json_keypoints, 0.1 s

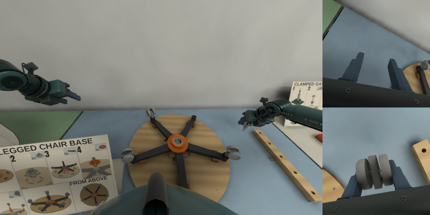R 517 -507 113, 40 -9 -91, -23 -97 0, 47. L 512 379 307, 61 0 -79, 19 -97 15, 48. Base. Camera 114 -3 582, 77 -3 -64, -4 -100 0
{"right": {"points": [468.6, -495.6, 222.2, 524.3, -474.3, 112.9, 509.2, -539.1, 112.8]}, "left": {"points": [438.6, 379.2, 402.0, 518.0, 345.5, 311.9, 505.2, 411.9, 301.7]}, "base": [0.0, 0.0, 0.000]}

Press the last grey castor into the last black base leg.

{"right": {"points": [493.3, -446.3, 226.2, 549.1, -434.1, 116.9, 531.9, -488.1, 116.8]}, "left": {"points": [438.6, 379.5, 401.8, 518.1, 345.7, 311.8, 505.2, 412.1, 301.5]}, "base": [0.1, 0.0, 0.000]}
